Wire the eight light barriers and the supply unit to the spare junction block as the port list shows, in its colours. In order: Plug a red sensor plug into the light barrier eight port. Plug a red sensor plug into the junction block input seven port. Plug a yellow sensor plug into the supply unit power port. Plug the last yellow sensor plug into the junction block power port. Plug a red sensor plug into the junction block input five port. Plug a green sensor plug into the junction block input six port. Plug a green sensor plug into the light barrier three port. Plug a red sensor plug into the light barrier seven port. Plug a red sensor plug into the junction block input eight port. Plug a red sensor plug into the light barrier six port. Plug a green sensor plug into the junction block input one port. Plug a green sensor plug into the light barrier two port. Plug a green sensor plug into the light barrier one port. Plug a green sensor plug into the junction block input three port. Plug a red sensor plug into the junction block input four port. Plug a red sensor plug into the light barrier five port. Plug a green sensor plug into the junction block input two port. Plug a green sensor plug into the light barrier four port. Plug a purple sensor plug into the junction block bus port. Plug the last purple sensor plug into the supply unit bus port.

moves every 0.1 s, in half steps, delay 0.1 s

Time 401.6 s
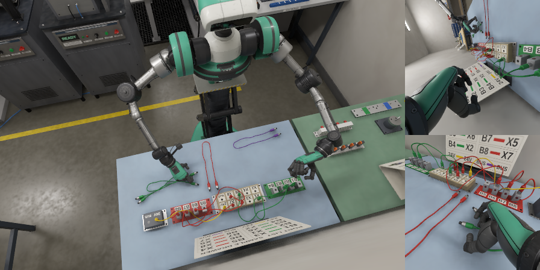C563 R475791344545587521542500409025t517519607i516575608m506543574r490540566l479539560e404709417 L598733316485550415598499482015t517474606i517432608m506457574r490460566l479461559e623709433

R505530506
R500522500
R500514500
R500508500
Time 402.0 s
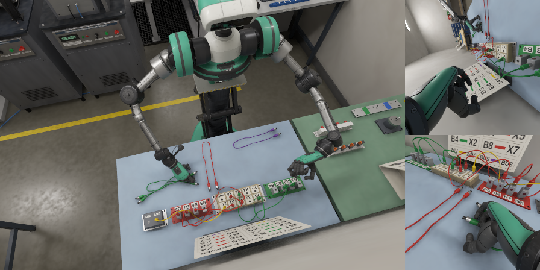C563 R476795344545587521542500409025t517518606i516575608m506543574r490540566l479539560e406712417 L598733316485550415598499482015t517474606i517432608m506457574r490460566l479461559e623709433

Rt499500500i500501500
Rt499503500i500497500
Rt500505500i501495500
hold
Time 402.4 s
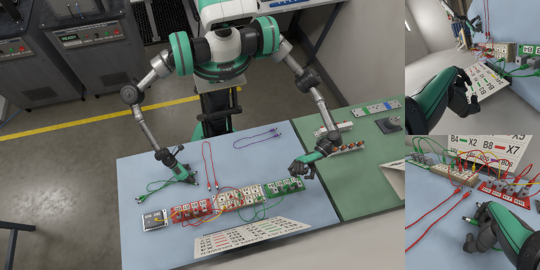C563 R476795344545587521542500409023t517520606i517572607m506543574r490540566l479539560e406712417 L598733316485550415598499482015t517474606i517432608m506457574r490460566l479461559e623709433

Ri500495500
Ri500496500
Ri500496501
Rt499503501i501496501
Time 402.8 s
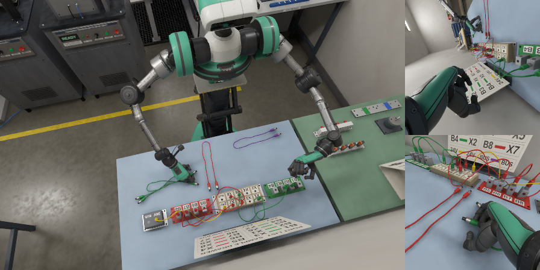C563 R476796344545587521542500409017t518523606i517567607m506543574r490540566l479539560e406712417 L598733316485550415598499482015t517474606i517432608m506457574r490460566l479461559e623709433

Rt499504500i501496500
Rt499505500i500495500
Rt499505500i500495500
Ri500498500
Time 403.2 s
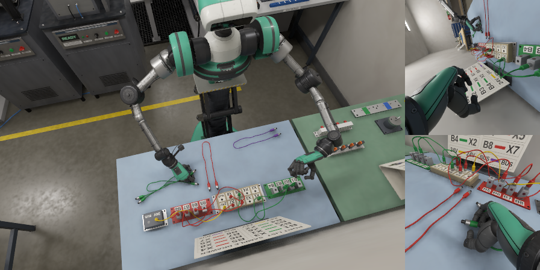C563 R476796344545587521542500409010t518527606i518562608m506543574r490540566l479539560e406712417 L598733316485550415598499482015t517474606i517432608m506457574r490460566l479461559e623709433

Rt499504500i500501500
hold
Rt499504500
Rt499504501
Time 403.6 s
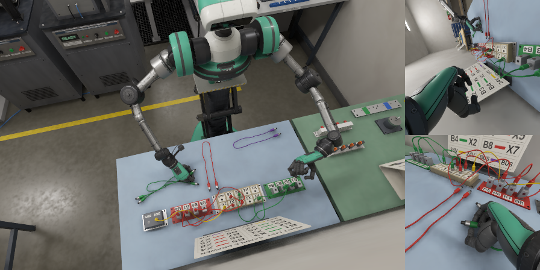C563 R476796344545587521542500409007t518531606i518563607m506543574r490540566l479539560e406712417 L598733316485550415598499482015t517474606i517432608m506457574r490460566l479461559e623709433

hold
Rt499503501
hold
Rt499502500
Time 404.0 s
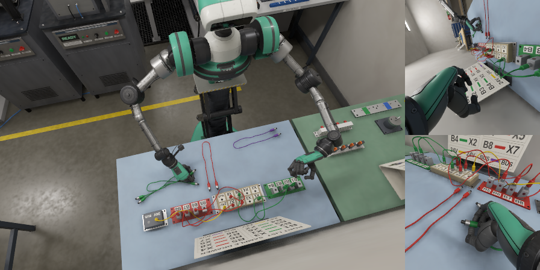C563 R476796344545587521542500409004t519534606i518563607m506543574r490540566l479539560e406712417 L598733316485550415598499482015t517474606i517432608m506457574r490460566l479461559e623709433

Rt499500499i500497499r500500499
Rt500505497i501492497m500500497r500500497l500500498
Rt500510494i502488494
Rt500512494i502488494m500500497r500500497l501500497
